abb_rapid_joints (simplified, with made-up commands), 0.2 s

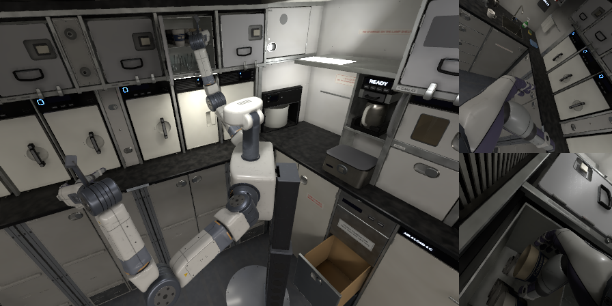R joints 131 38 -40 54 -32 -87 105, 397 -635 1905, 68 -72 11, -72 -69 0, 84, tips 15 -3 124, 21 96 125, 4 96 126, -12 97 122, -28 97 106. L joints 70 48 -4 101 74 -91 97, 563 302 1546, 40 -89 -23, -85 -45 26, 96, tips 15 12 123, 21 -106 124, 4 -106 125, -13 -107 122, -28 -104 102. Torso joints 864. Base. Camera 20 761 1943, 13 -84 -52, -99 -13 -5
T_ROB_R: MoveAbsJ [130.9,37.8,-39.8,53.8,-32.1,-86.6,104.9], v10, fine, tool0;
T_ROB_R: g_MoveTo 84.0;
T_ROB_R: Set_thumb [15.1,-2.8,124.2];
T_ROB_R: Set_index [21.0,96.3,125.1];
T_ROB_R: Set_middle [4.1,96.1,125.5];
T_ROB_R: Set_ring [-12.4,97.0,121.6];
T_ROB_R: Set_little [-28.2,97.4,106.0];
T_ROB_L: MoveAbsJ [69.7,47.9,-4.2,101.3,73.7,-90.8,97.1], v10, fine, tool0;
T_ROB_L: g_MoveTo 96.0;
T_ROB_L: Set_thumb [15.0,12.0,123.1];
T_ROB_L: Set_index [21.1,-105.6,124.2];
T_ROB_L: Set_middle [4.0,-106.2,125.3];
T_ROB_L: Set_ring [-12.6,-106.9,121.5];
T_ROB_L: Set_little [-28.1,-104.4,102.2];
Set_torso [864.1];
Set_base [0.0,0.0,0.0];

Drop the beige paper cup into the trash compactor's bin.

T_ROB_R: MoveAbsJ [131.5,37.4,-39.7,49.6,-32.5,-83.3,106.5], v100, fine, tool0;
T_ROB_R: g_MoveTo 83.9;
T_ROB_R: Set_thumb [15.2,-3.0,124.2];
T_ROB_R: Set_index [20.9,96.4,125.1];
T_ROB_R: Set_middle [4.1,96.2,125.5];
T_ROB_R: Set_ring [-12.5,97.4,121.7];
T_ROB_R: Set_little [-28.1,98.0,105.6];
T_ROB_L: MoveAbsJ [69.6,48.0,-4.2,101.3,73.8,-90.8,97.1], v10, fine, tool0;
Set_base [-0.1,0.1,0.0];
